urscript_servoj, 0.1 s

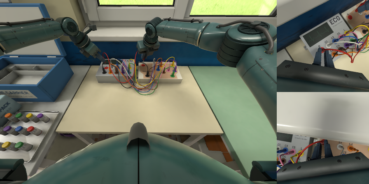R joints 98 8 -106 53 92 -58 27, 683 -35 106, 45 15 -88, 34 -94 1, 11. L joints 101 41 -104 75 107 -58 -16, 625 205 120, 34 -34 -88, -72 -69 0, 10. Torso joints 265. Base. Head 0 49. Camera 108 0 430, 66 0 -75, 0 -100 0
servoj([1.7144, 0.1447, -1.8483, 0.9241, 1.6128, -1.0136, 0.4706]) # right
rq_move(230) # right
servoj([1.7620, 0.7230, -1.8149, 1.3097, 1.8708, -1.0108, -0.2846]) # left
rq_move(231) # left
set_torso([0.265])
set_base([0.000, 0.000, 0.0000])
set_head([0.0010, 0.8496])

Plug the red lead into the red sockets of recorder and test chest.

servoj([1.6915, 0.1602, -1.8606, 0.9597, 1.5760, -0.9687, 0.5154]) # right
rq_move(255) # right
servoj([1.7431, 0.7236, -1.8161, 1.3108, 1.8615, -0.9949, -0.2826]) # left
rq_move(255) # left
set_head([-0.0006, 0.8480])
